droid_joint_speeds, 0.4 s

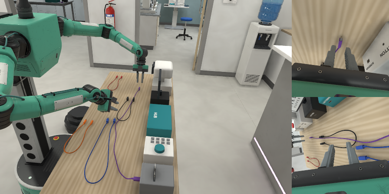R joints 67 63 -88 117 70 -33 67, 562 -187 943, 42 59 -69, -1 -76 -65, 29. L joints 74 47 -91 82 -81 66 -61, 651 255 882, -1 -35 -94, 100 -3 0, 23. Torso joints 686. Base. Camera 775 -1107 1573, -5 85 -52, 100 8 4

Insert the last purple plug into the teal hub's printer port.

[-0.13, -0.12, 0.09, 0.11, -0.29, 0.06, 0.37, 0.74, 0.00, 0.00, 0.00, 0.00, 0.00, 0.00, 0.00, 0.79, 0.000, 0.000, 0.000, 0.000]
